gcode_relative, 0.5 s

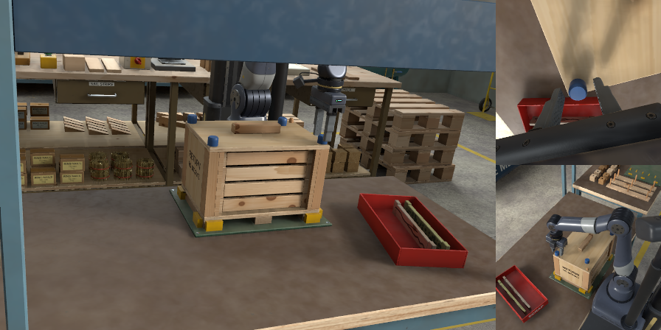R 453 61 250, 0 0 -100, -100 -1 0, 46. Base. Camera 1649 -642 635, -87 36 -34, 35 93 10

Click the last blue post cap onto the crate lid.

G91 G1 X-68.6 Y-15.1 Z30.0
